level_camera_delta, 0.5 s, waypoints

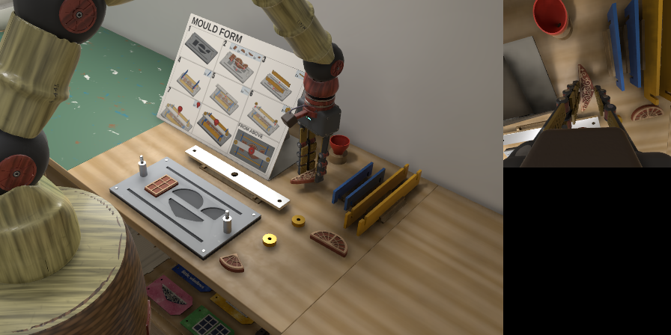R 151 779 1028, 0 100 0, 59 0 -81, 31. Base. Camera 834, 1 60 80, 100 -1 0

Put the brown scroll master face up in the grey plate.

R397460432499559501496 B500500500
